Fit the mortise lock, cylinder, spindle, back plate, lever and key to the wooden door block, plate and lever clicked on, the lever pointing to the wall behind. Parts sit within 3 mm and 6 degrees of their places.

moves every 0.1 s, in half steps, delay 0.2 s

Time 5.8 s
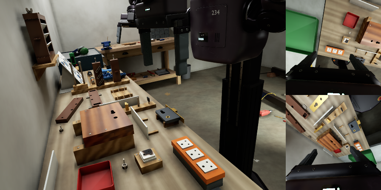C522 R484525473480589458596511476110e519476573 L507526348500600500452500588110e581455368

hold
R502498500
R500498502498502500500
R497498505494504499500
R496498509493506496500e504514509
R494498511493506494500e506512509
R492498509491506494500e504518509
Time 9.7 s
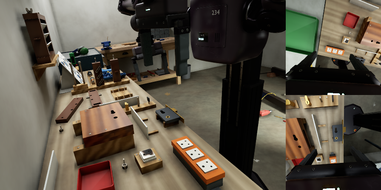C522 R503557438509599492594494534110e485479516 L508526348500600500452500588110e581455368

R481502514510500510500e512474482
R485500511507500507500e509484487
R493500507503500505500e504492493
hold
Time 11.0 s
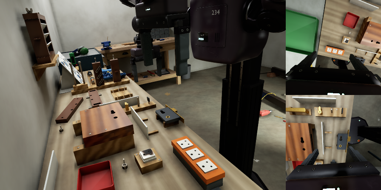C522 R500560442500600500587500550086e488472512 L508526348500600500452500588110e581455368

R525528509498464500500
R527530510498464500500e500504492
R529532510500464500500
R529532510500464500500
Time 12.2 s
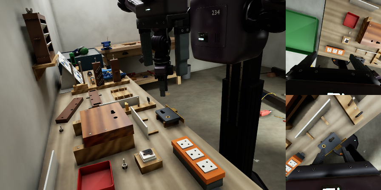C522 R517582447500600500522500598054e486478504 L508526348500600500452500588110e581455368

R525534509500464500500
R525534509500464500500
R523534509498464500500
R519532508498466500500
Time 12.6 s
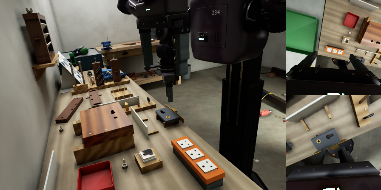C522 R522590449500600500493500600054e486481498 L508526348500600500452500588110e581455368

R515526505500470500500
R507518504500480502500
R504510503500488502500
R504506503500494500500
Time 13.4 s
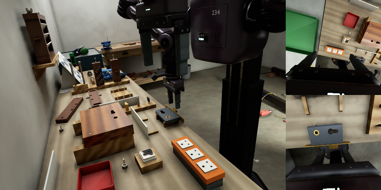C522 R526598450500600500466500594054e486485494 L508526348500600500452500588110e581455368

R500498502
R499498504
hold
R500500502
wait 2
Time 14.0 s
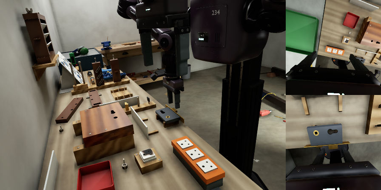C522 R526597450500600500466500594054e486485494 L508526348500600500452500588110e581455368

R502508502
R502518502
R502528502e498516487
R502534500e499520484
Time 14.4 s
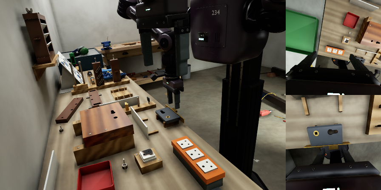C522 R526599450500600500466500594054e485486493 L508526348500600500452500588110e581455368

R502532500e499522485
R500522502
R502510502
hold
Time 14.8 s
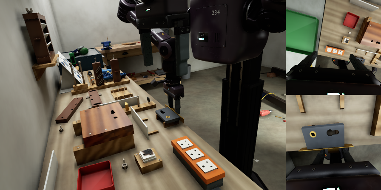C522 R526606450500600500466500594054e485490490 L508526348500600500452500588110e581455368

hold
R502500502500500500460
R502500502500500500460
R502498502500500500460
R500498502498500500460
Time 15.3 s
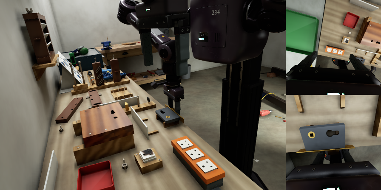C522 R526607450500600500466500594054e485490490 L508526348500600500452500588110e581455368

R500500502498500500465
hold
hold
R502500502500500500500
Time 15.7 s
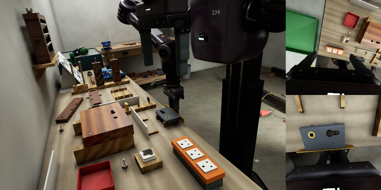C522 R526607450500600500466500594035e485490490 L508526348500600500452500588110e581455368

hold
hold
hold
hold
R502494502
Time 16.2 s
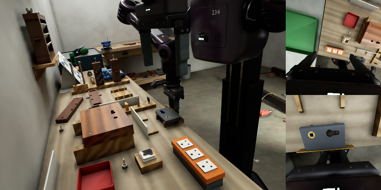C522 R526607450500600500466500594035e485490490 L508526348500600500452500588110e581455368

R500484500
R491468496
R479456494
R452452486
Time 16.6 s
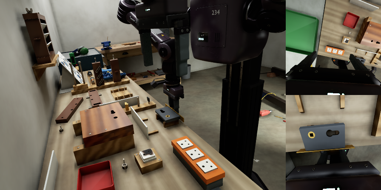C522 R525604449501600501466500594035e485488492 L507526348500600500452500588110e581455368

R424458474
R408470469e503478525
R402482468e504486511
R408490469e502496502
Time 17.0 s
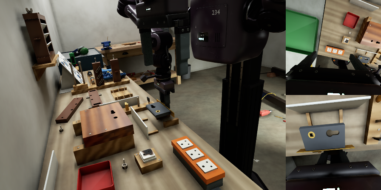C522 R510595444501600501466500594035e485482499 L508526348500600500452500588110e581455368

R420494471497500504500e501500494
R445496481
R467496489
R486496497
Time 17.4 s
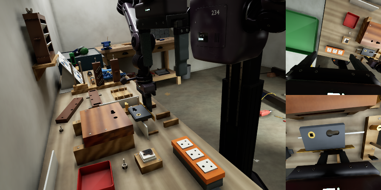C522 R493595438500600500466500594035e486481499 L507526348500600500452500588110e581455368

hold
hold
R500496502
R498496500
R494496499
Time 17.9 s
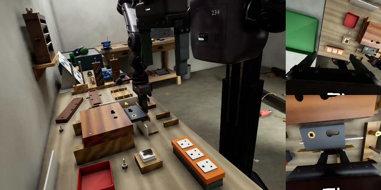C522 R491594437500600500466500594035e486482499 L508526348500600500452500588110e581455368

R494496499
R492496498
R492498498
R492498498
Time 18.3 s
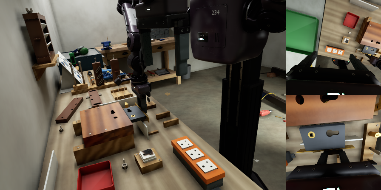C522 R489594437500600500466500594035e486482498 L507526348500600500452500588110e581455368

R492496498
R490496498e496514499
R492496498e493520503
R494496499e496514501
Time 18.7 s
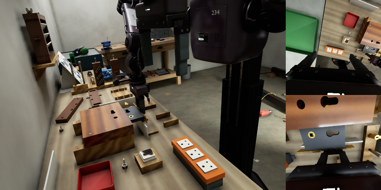C522 R487594436500600500466500594035e485483498 L508526348500600500452500588110e581455368

Re496512501
hold
R502498502
hold
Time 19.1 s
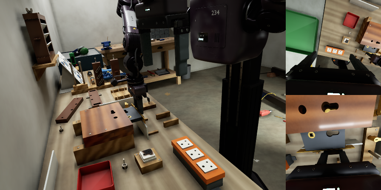C522 R486594435500600500466500594035e484485499 L507526348500600500452500588110e582455368

hold
R492496498
R483496494
R473496490
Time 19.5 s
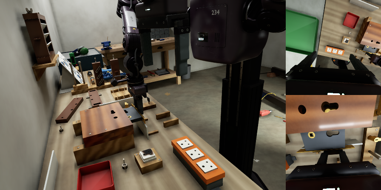C522 R485595435500600500466500594035e484485499 L508526348500600500452500588110e581455368

R466496489
R464496488
R466496489e504502480
R471496492e506498483
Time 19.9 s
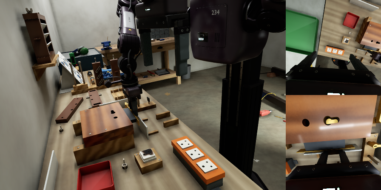C522 R478595433500600500466500594035e484486497 L507526348500600500452500588110e581455368

R479496494e502504488
R488496498e497514493
R492496498
hold
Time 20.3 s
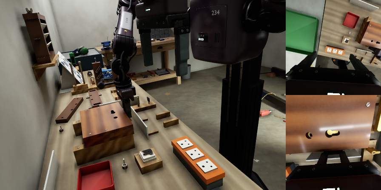C522 R473595431500600501466500594035e485487495 L508526348500600500452500588110e582455368

hold
hold
hold
hold
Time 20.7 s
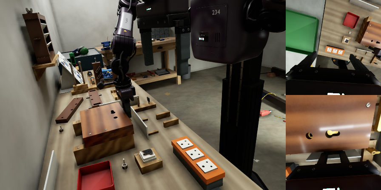C522 R473595431500600501466500594035e485487495 L508526348500600500452500588110e581455368

R498498502498500502510
R500498502
R502498502
hold
hold
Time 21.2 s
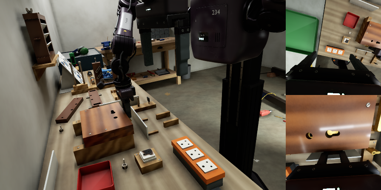C522 R473595431500600500466500594035e485487495 L508526348500600500452500588110e581455368

R502498502500500500500
hold
hold
R504500503
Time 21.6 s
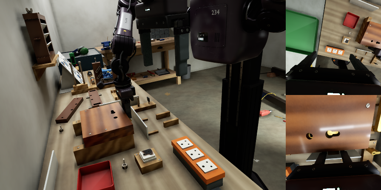C522 R473594431500600500466500594045e485487495 L507526348500600500452500588110e581455368

hold
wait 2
R504492503
R505482505
R509474506
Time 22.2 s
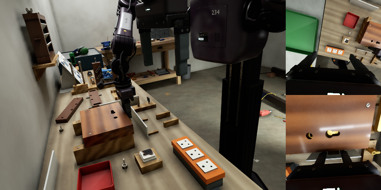C522 R473594431500600500466500594045e485487495 L508526348500600500452500588110e581455368

R511470508
R505468515
R498470530500500500507
R491478553
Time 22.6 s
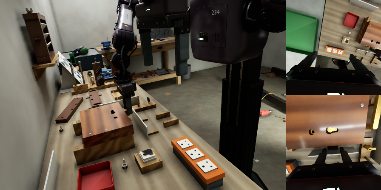C522 R475588433500600500466500594045e485483499 L508526348500600500452500588110e581455368

R488490577
R486500589e492512580
R485508593e493520582
R485516593e498528581
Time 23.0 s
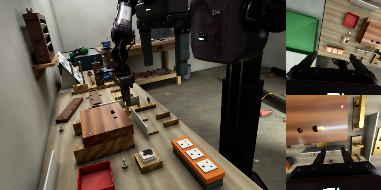C522 R472585447500600500466500594052e484482514 L508526348500600500452500588110e581455368

R486520589e502530580
R490526578e505528566
R491526564
R496522540
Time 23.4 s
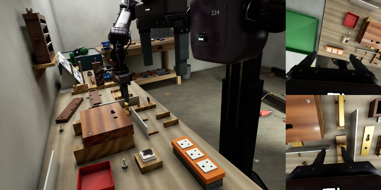C522 R468590466500600500466500594052e484488532 L507526348500600500452500588110e581455368

R498516520e498518508
R501510506
hold
R502498500
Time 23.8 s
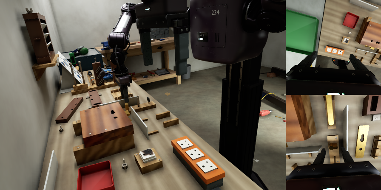C522 R467594472500600500466500594052e485491536 L507526348500600500452500588110e581455368

hold
R502500500
R502510500500498500500
R502522500e493520493
R502528500500498500500e493532496
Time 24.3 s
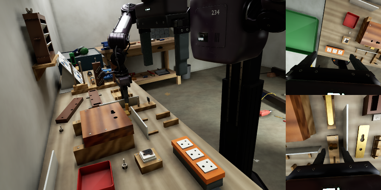C522 R467595472500600500466500594052e485492536 L508526348500600500452500588110e581455368

R502526500
R502514500
hold
hold
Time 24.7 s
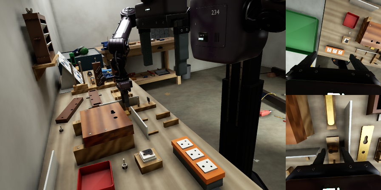C522 R467600472500600500465500594052e484496536 L507526348500600500452500588110e581455368

R502498500500500500460
R502498500500500500460
R502500500500500500460
hold
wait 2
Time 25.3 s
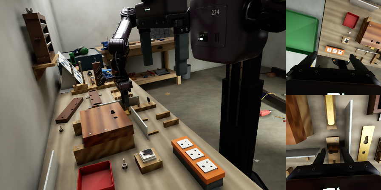C522 R467601472500600500465500594052e484496535 L507526348500600500452500588110e581455368

hold
hold
R502498500500500500460
R502498500500500500467
hold
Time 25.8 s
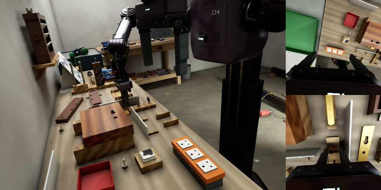C522 R467601472500600500465500594033e483496535 L507526348500600500452500588110e581455368

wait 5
R504490501
R504482501
R502476500
R502468500
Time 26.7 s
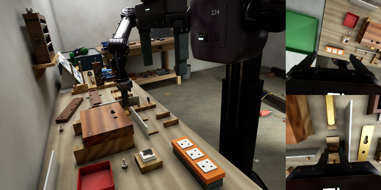C522 R468599472500600500465500594032e484496536 L507526348500600500452500588110e581455368

R501452496
R500440490
R497428475
R495422456
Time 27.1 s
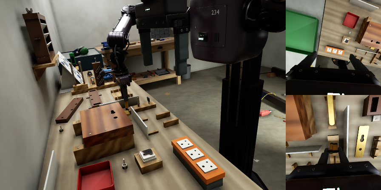C522 R467589471500600500465500594032e485492537 L507526348500600500452500588110e581455368

R490430437e494462442
R487442424e498450422
R485456415500502502500e498460410
R484470411e497482405
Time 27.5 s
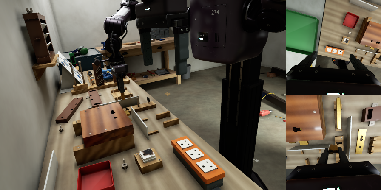C522 R465575458501600500465500594032e484483526 L507526348500600500452500588110e581455368

R484482407e500496402
R484492409e504502399
R486504418
R488512430
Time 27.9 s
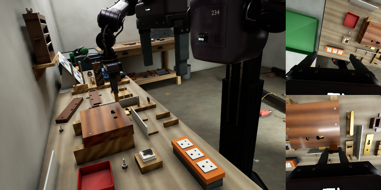C522 R461571438500600500466500594032e485481506 L507526348500600500452500588110e581455368

R493516456500502500500
R498514479
R501508496
hold
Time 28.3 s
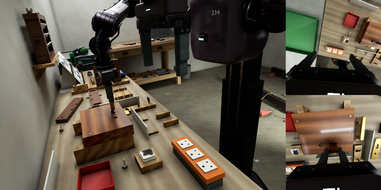C522 R459574426500600501466500594032e486484493 L508526348500600500452500588110e582455368

R501498504
hold
hold
hold
hold
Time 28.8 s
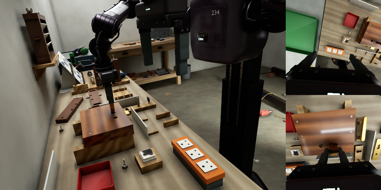C522 R459574426500600500466500594032e486484493 L508526348500600500452500588110e581455368

R501498504
hold
hold
hold
R502500502
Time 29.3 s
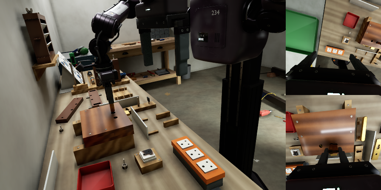C522 R459574426500600500466500594032e486484493 L508526348500600500452500588110e582455368

R502504502
R501506504
R499508504
R502508502
R502508502
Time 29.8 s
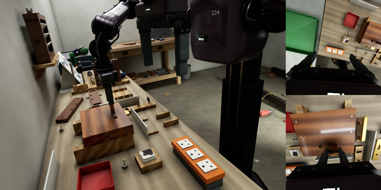C522 R458576427500600500466500594032e486485493 L508526348500600500452500588110e582455368

R502508502
R502508502
R502508502
R502508502
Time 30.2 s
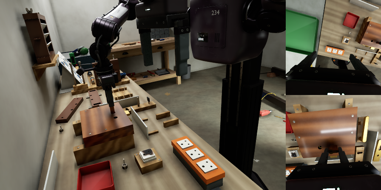C522 R458578426500600500466500594032e485486493 L508526348500600500452500588110e582455368

R502508502
R502508502
R504508503
R504508503
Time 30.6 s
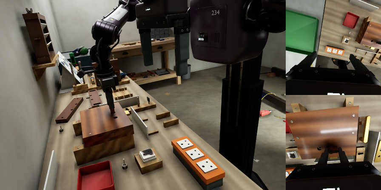C522 R458581426500600500466500594032e485488493 L508526348500600500452500588110e582455368

R502508502
R502508502
R502508502
R502508502
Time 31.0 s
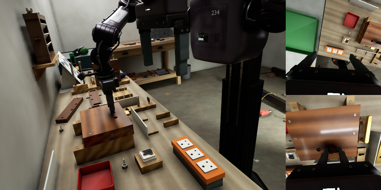C522 R458583426500600500466500594032e485489492 L508526348500600500452500588110e582455368

R502508502
R504508503
R504508503
R502506502
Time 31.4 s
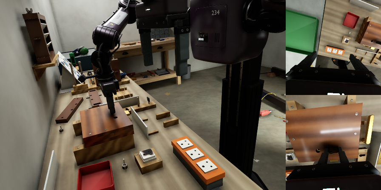C522 R458585426500600500466500594032e485490492 L508526348500600500452500588110e582455368

R502504502
hold
hold
hold
R502500502500500500510
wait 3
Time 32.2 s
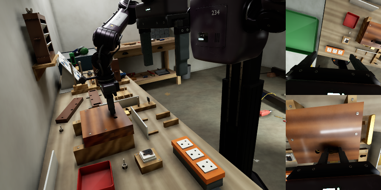C522 R458586426500600500466500594032e485491492 L508526348500600500452500588110e581455368

hold
hold
hold
R504494503
R504488503
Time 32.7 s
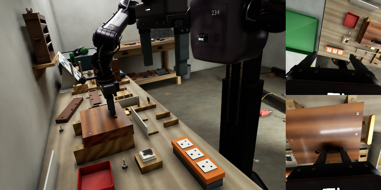C522 R458586426500600500466500594042e485491492 L507526348500600500452500588110e581455368

R502484502
R503482505
R509476518
R516474534500500500486
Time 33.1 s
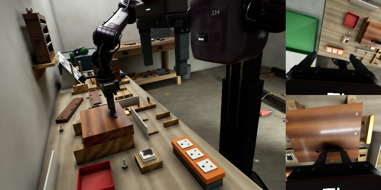C522 R459584426500600500466500594042e485489493 L508526348500600500452500588110e581455368

R527482557
R537490577
R541500588
R543504590e499494586
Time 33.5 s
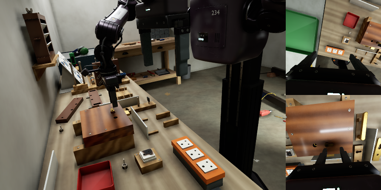C522 R463580435500600500466500594033e483486506 L508526348500600500452500588110e582455368

R544510593e505496587
R545514591
R545518589
R544520586
